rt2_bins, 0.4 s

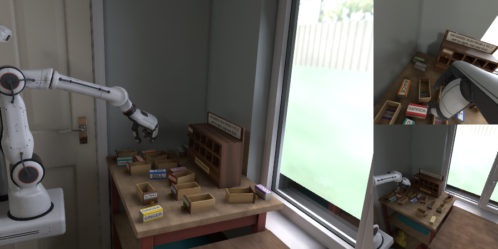R 581 134 146, 5 32 -95, 99 -16 0, 20, tips 22 37 176, 23 95 177, 9 61 104, -14 57 93, -31 56 84. Base. Camera 188 -1279 600, 39 89 -25, 92 -39 3

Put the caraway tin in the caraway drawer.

0 120 136 123 125 128 186 209 128 126 129 127 131 129 128 129 129 127 128 129 129 128 129 128 128 128
